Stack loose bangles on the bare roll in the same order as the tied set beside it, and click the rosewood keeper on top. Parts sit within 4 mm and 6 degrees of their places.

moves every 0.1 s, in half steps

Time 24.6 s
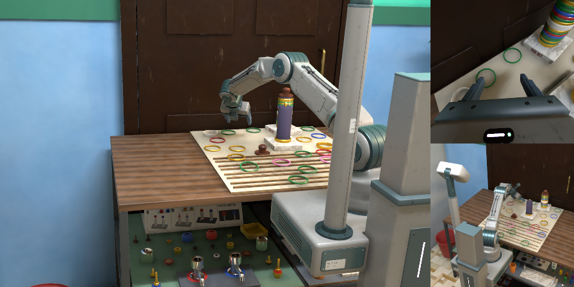C518 R526636736519571568597499474079e559559626

R440504575502464500500
R452512555502476500500
R470514531502486500500
R485514516
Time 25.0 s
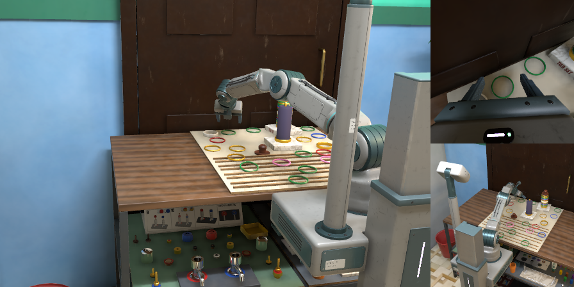C518 R517638746508571570599499489079e559575633

R497508506
R500510502500498502500
hold
R500504500
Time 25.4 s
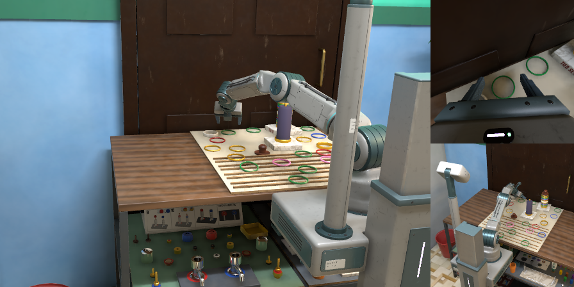C518 R517640746507571570600500490079e560576633

hold
hold
hold
R500514500
R500528498
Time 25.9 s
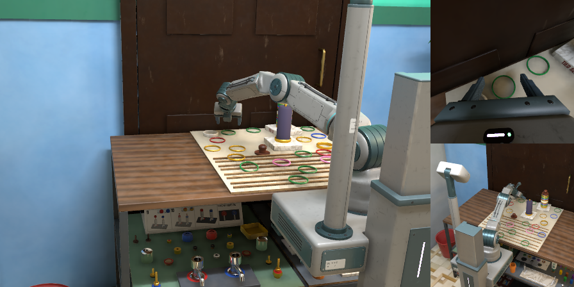C518 R517642746507571570600500490079e559577633

R498540498
R498540498
R500534500
R502524500
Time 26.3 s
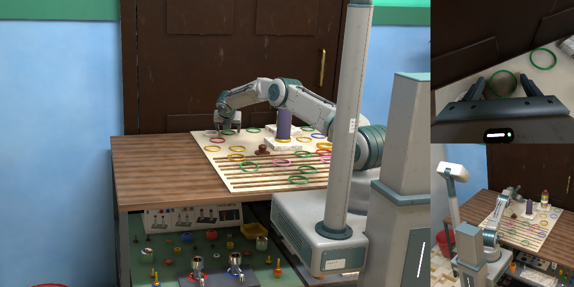C518 R516649746507571570600500490079e558581634

R500510500
hold
hold
hold
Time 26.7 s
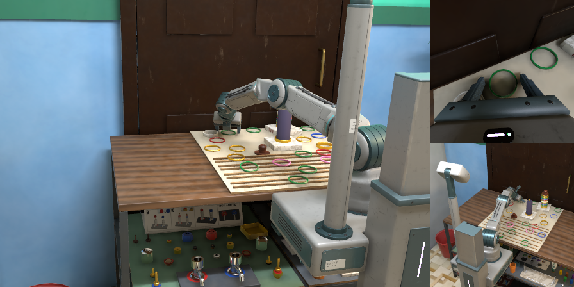C518 R516650746507571570600500490079e558582634

R500502500500500500480
hold
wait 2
R502500500500500500492
R502484500
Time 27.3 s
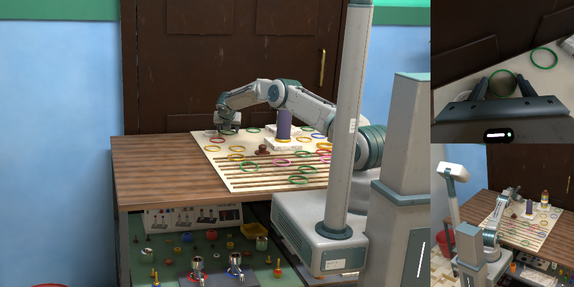C518 R516650746507570571600500490065e558582634

R507462497500502500500
R519430485500512500500
R537410472500524500500
R553404460500540500500
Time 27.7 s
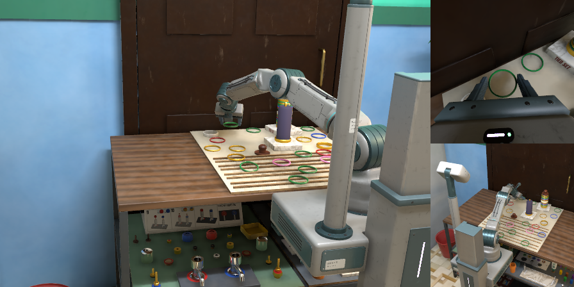C518 R520638743513570570598500482065e559571631

R565410452498552500500
R572416447498562500500
R579420442500568500500
R583424439500572500500
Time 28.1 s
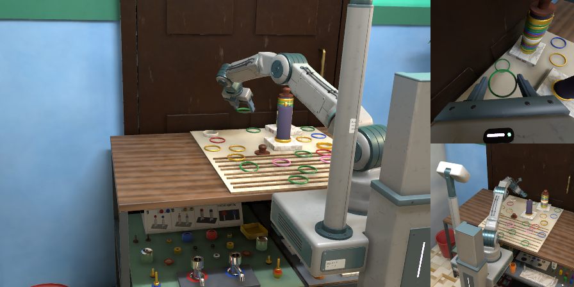C518 R535620733539571559583500444065e558559626

R584430435500572500500
R586436434498570500500
R591442432498566500500
R593452431498560500500
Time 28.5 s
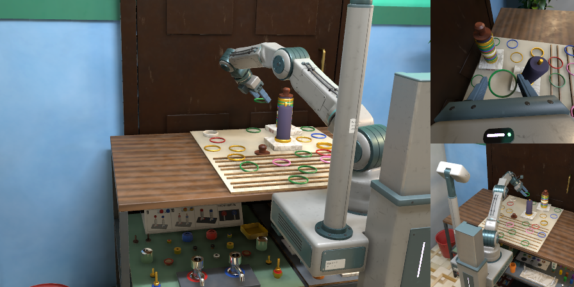C518 R552606720562571534547500412065e560554624

R593462433500550500500e541446487
R579478441500530500500
R563494454498514500500
R540506470498506500500
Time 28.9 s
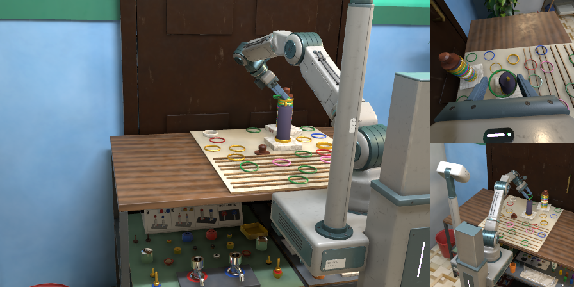C518 R568601708568571518525500403065e568542620

R521510485
R511514496
R506518501
R504518503
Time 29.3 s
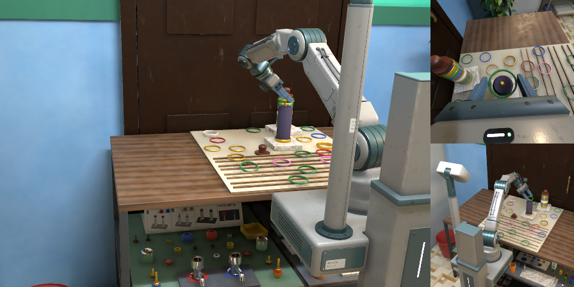C518 R572604706569571517524500403065e569540619

R502516502
R502510500
R502508500
hold
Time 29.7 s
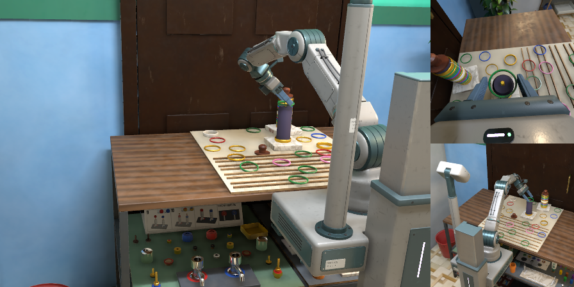C518 R572606706569571517524500403065e569541619

hold
hold
R498506500
R498516500
R498534500
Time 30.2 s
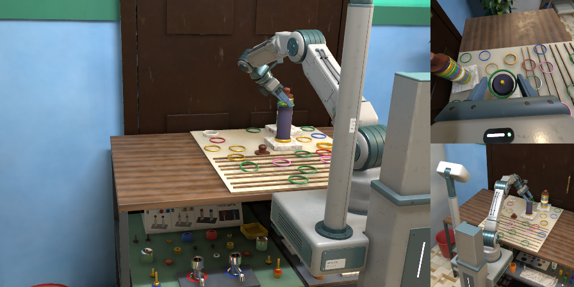C518 R572608706569571517524500403065e569541620

R500552500
R500570502
R500582502
R500586500
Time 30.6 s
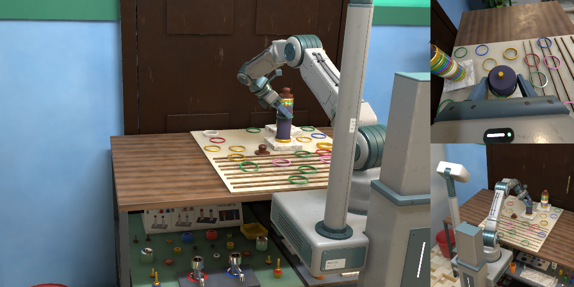C518 R572621706569571517524500403065e567546623

R500584500
R500576500
R500564500
R500544500
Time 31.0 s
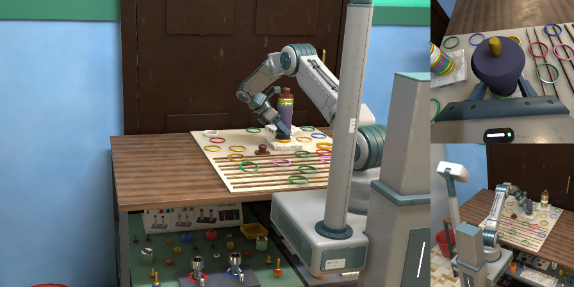C518 R572637706569571517524500403065e565553626

R500526500
R500512500
R500504500
hold
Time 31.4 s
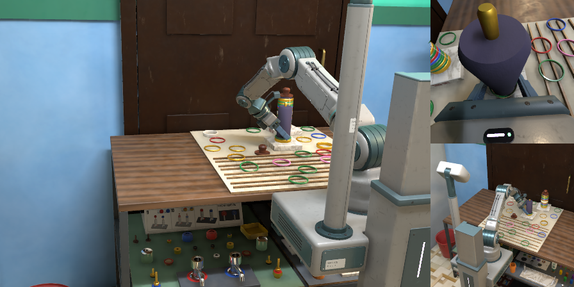C518 R572641706569571517524500403065e564555627

hold
R500500500500500500515
hold
hold
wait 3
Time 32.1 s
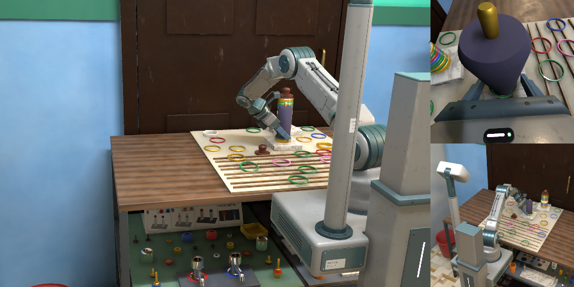C518 R572641706569571517524500403080e564555627

R485498495
R466498488
R440494469
R425488451
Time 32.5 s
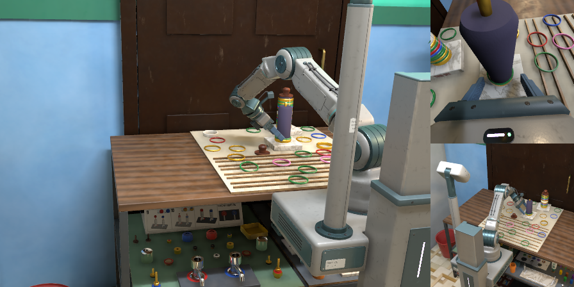C518 R563640702569571517524500403080e561555625

R419480437
R421478430
R424480424
R426482420
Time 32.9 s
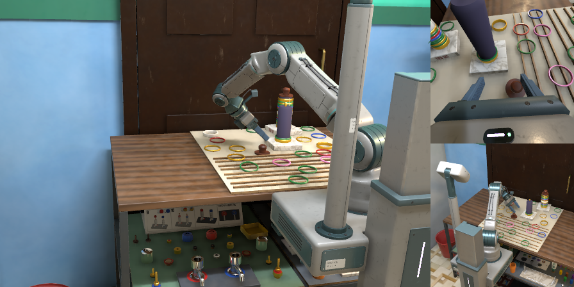C518 R547636687569570517524500403080e554550618

R429484419500500500500
R429486419
R429492419
R430498423
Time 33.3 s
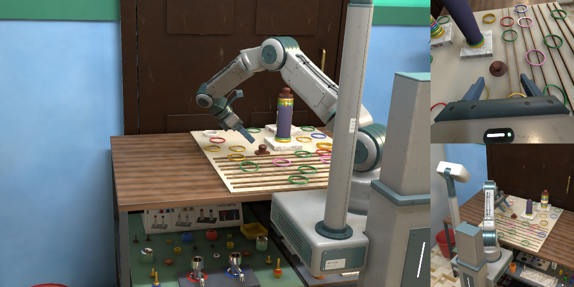C518 R532633670569570518524500403080e548546609

R440508433
R452516449
R473516471
R486512487
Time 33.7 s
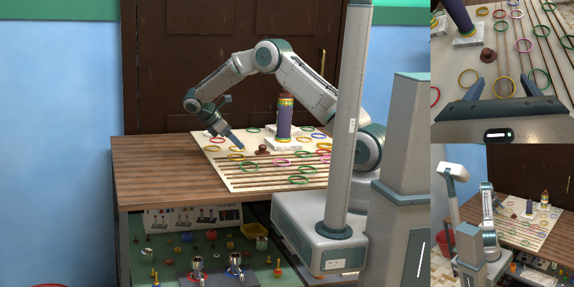C518 R524636661569570517524500403080e542547605

R497510495500500502500
R498510500
R500508500
hold
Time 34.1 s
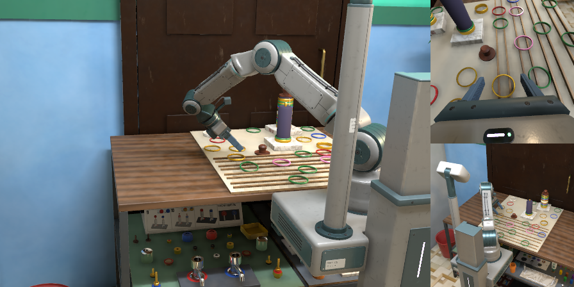C518 R523638661569571517524500403080e542548605

hold
hold
R504514501
R504528503
R504540503
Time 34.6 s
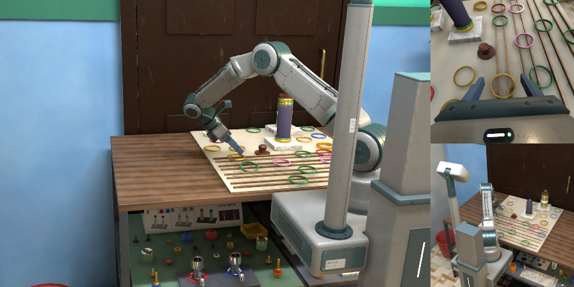C518 R524642661569571517524500403080e541549606

R502540500
R502532500
R500524500
R500512500
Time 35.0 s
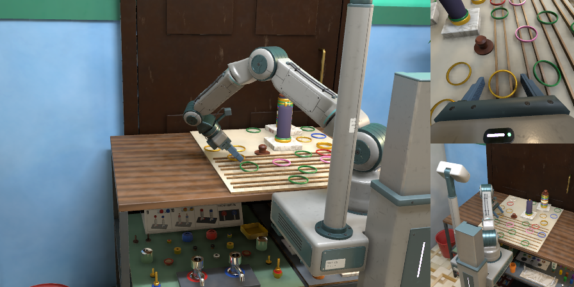C518 R524648661569571517524500403080e540553607

hold
hold
R500500500
R500500500500500500480
hold
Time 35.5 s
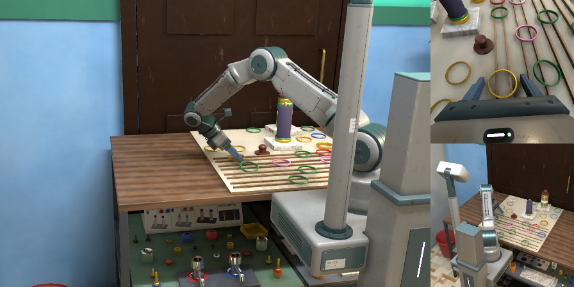C518 R524648661569571517524500403065e540553607

hold
hold
R500496500
R502482500500500500494
R505460505
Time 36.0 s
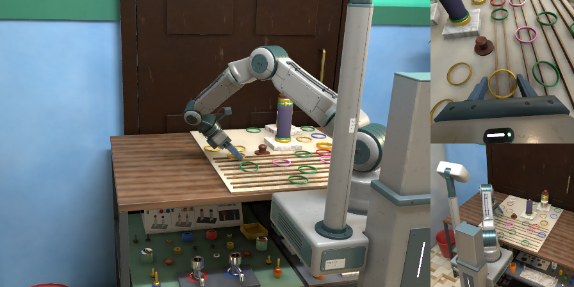C518 R524646661569571517524500403064e540553607

R517434517
R533416530
R549412543
R560416553
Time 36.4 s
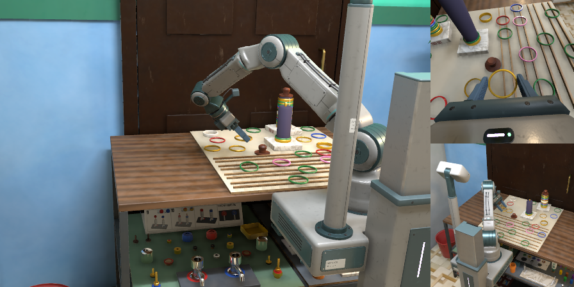C518 R531629668568571517524500403064e547544606

R563424559
R566428562
R570434565
R572436565
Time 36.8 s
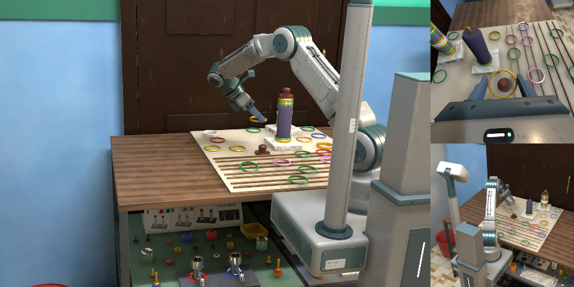C518 R545615681568571517524500403064e556538608

R572440567
R573444569
R577452572
R577460572
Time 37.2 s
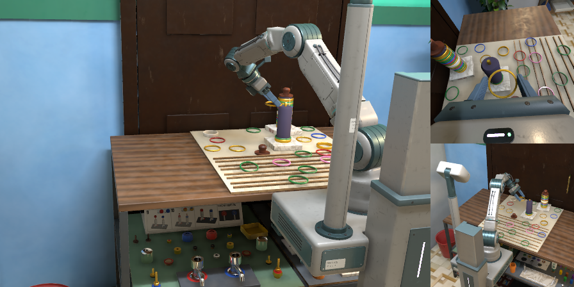C518 R561604696568571517524500403064e564536612

R568474562
R556488552
R537500535
R519506518
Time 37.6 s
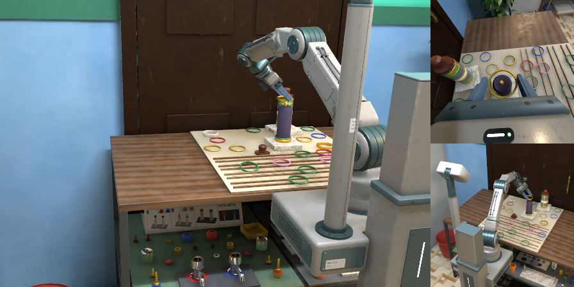C518 R571602705568571517524500403064e568539618

R507512505
R504516503
R504518503
R502516502
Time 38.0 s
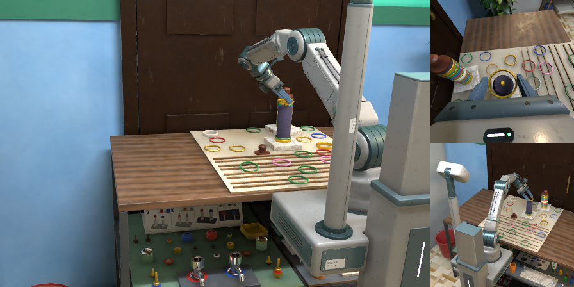C518 R572605706568571517525500403064e569540619

R502510500
R502508500
hold
hold
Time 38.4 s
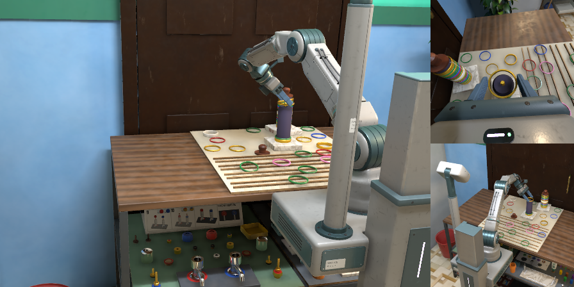C518 R572607706568571517525500403064e568541619

hold
R500506498
R500516500
R500532500
R500550502
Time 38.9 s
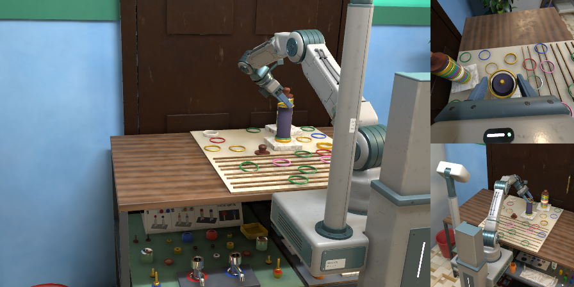C518 R572610706568571517524500403064e568541620

R500568500
R500580500
R500586500
R500584502
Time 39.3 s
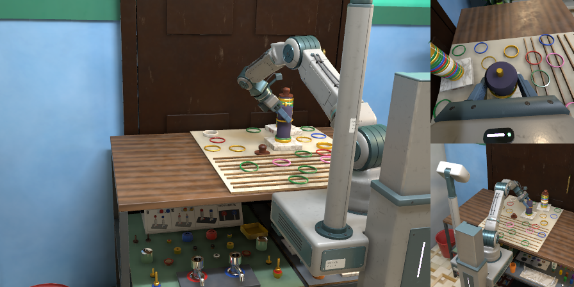C518 R572625706568571517524500403064e566547623

R500574502
R500562500
R498542500e500522512
R498526500
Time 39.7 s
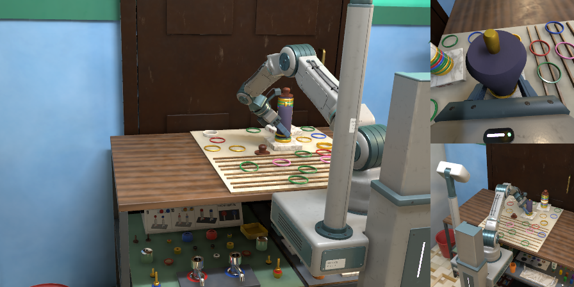C518 R572639706568571517524500403064e565553626

R500510500
R500504500500500500500
hold
hold
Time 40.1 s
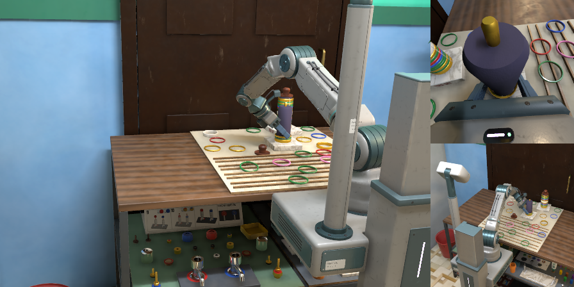C518 R572639706569571517524500403064e565554627

R500504500500500500516
hold
hold
hold
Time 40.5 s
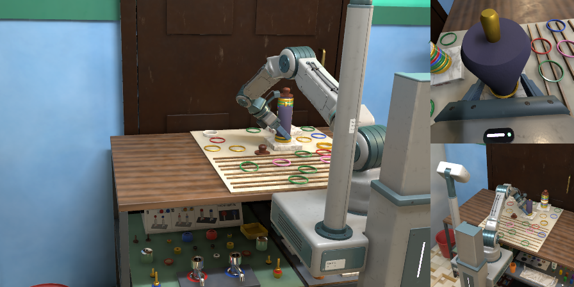C518 R572640706569570517524500403080e565555627

hold
hold
R485498495
R465494494
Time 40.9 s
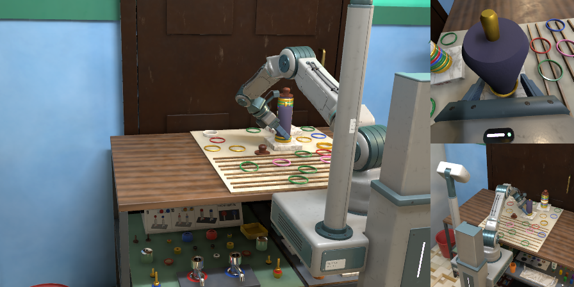C518 R570640706569571517524500403080e564555627

R440482498
R423470509500496500500
R426464540500478500500
R439468573500458500500
